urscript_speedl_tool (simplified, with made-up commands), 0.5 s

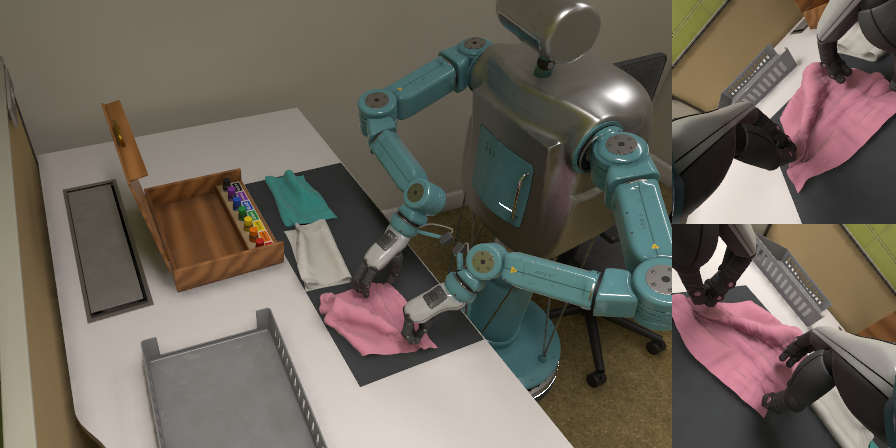R 141 917 872, -1 100 0, -83 -1 -55, 56, tips 15 11 124, 21 82 125, 4 82 125. L 210 914 738, -2 100 3, 93 1 36, 0, tips 15 -41 124, 21 -51 126, 4 -50 125. Base. Camera 955, 3 65 76, 100 -5 0

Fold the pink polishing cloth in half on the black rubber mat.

right: speedl(in_tool([-0.002, -0.001, 0.006, 0.01, -0.03, -0.03]), a=5)
right: rq_move(107)
right: set_thumb([0.000, 0.000, 0.000])
right: set_index([0.000, 0.000, 0.000])
right: set_middle([0.000, 0.000, 0.000])
left: speedl(in_tool([0.000, 0.000, 0.000, 0.00, 0.00, 0.00]), a=5)
left: rq_move(255)
left: set_thumb([0.000, 0.000, 0.000])
left: set_index([0.000, 0.000, 0.000])
left: set_middle([0.000, 0.000, 0.000])
set_base([0.000, 0.000, 0.000])
